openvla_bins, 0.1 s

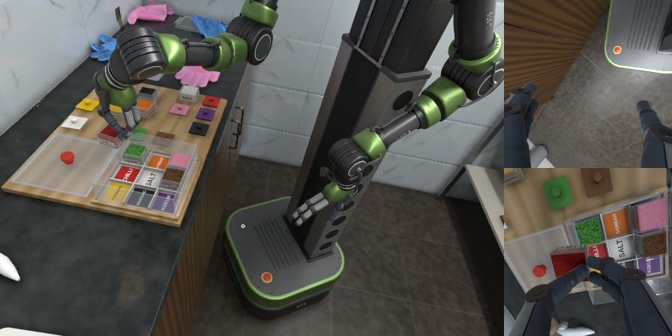R -311 -90 783, -18 67 72, 92 37 -11, 0, tips 0 -7 144, 12 6 147, -12 7 146. L 186 143 950, -45 72 52, 80 8 59, 126, tips 0 75 145, 12 -74 147, -12 -74 147. Base. Camera 1537, 12 -70 -71

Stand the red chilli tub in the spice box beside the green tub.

132 133 127 128 122 123 0 128 128 128 128 128 128 128 128 128 128 128 128 128 128 128 255 128 128 128 128 128 128 128 128 128 128 128 128
